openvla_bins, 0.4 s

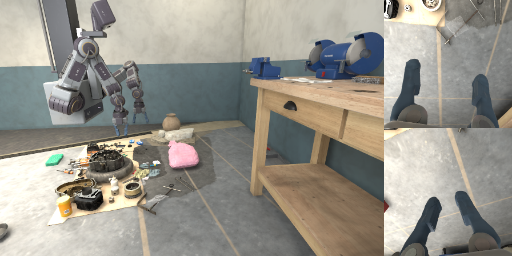R -380 28 1084, 2 96 30, 98 -8 19, 20. L -338 -47 1314, 2 95 31, 100 -5 9, 72. Base. Camera 969, -2 -95 -30

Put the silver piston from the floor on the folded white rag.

128 128 128 128 128 128 72 97 202 163 128 128 128 255 128 128 128
